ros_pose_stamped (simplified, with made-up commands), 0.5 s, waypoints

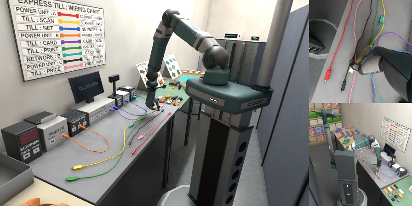R 93 -414 840, -59 -10 -80, 79 13 -60, 0, tips 48 49 114, 20 45 119, 5 36 70. Base. Camera 757 590 1343, -51 -78 -36, -85 53 5
pose: {position: {x: 0.0933, y: -0.4143, z: 0.8399}, orientation: {x: -0.613, y: -0.724, z: 0.244, w: 0.203}}
gripper: {position: 0.0000}
thumb: {thumb_x: 0.0480, thumb_y: 0.0486, thumb_z: 0.1144}
index: {index_x: 0.0199, index_y: 0.0451, index_z: 0.1192}
middle: {middle_x: 0.0054, middle_y: 0.0364, middle_z: 0.0705}
base: {forward: 0.0000, left: 0.0000, turn_left: 0.000}

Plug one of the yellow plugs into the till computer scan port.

pose: {position: {x: 0.1367, y: -0.3824, z: 0.8799}, orientation: {x: -0.548, y: -0.773, z: 0.259, w: 0.186}}
thumb: {thumb_x: 0.0410, thumb_y: 0.0506, thumb_z: 0.1154}
index: {index_x: 0.0204, index_y: 0.0451, index_z: 0.1188}
middle: {middle_x: 0.0055, middle_y: 0.0366, middle_z: 0.0708}
base: {forward: 0.0003, left: 0.0000, turn_left: 0.000}
